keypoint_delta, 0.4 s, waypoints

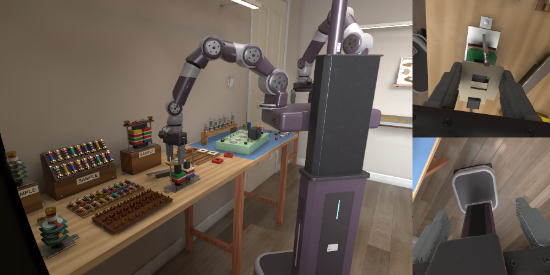R 536 195 1451, 0 100 0, 99 0 15, 94. L -130 372 1032, 0 100 0, -80 0 60, 53. Base. Camera 498, 0 26 97, 100 0 0

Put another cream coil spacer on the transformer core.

R500500500 L501506500508499495492499507
